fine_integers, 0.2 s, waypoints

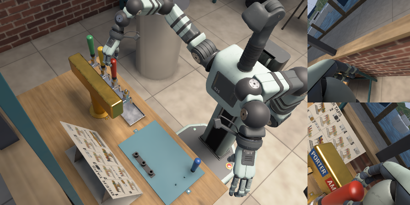R 472 -411 381, -1 1 -100, 96 27 -1, 25, tips 11 21 104, 20 59 105, 5 58 105, -9 36 47. L 498 300 543, 1 0 -100, -66 -75 -1, 81, tips 13 10 103, 18 -89 104, 3 -89 105, -11 -90 102. Base. Camera 862 337 1237, -39 -43 -81, -80 60 7
47156,-41074,38071,-18893,-24933,34,2508,1147,2071,10416,1993,5910,10519,531,5767,10456,-863,3579,4715,49753,30010,54279,-29354,11088,-113,8060,1261,1029,10332,1774,-8900,10427,336,-8949,10526,-1055,-9013,10209,0,0,0

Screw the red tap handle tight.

47320,-41096,38062,-24558,-19470,25,998,1396,3107,10223,1901,5258,10408,526,5526,10328,-860,3557,4731,49805,30124,54234,-29368,11092,-123,8060,1261,1029,10332,1774,-8900,10427,336,-8949,10526,-1055,-9014,10208,9,9,-2
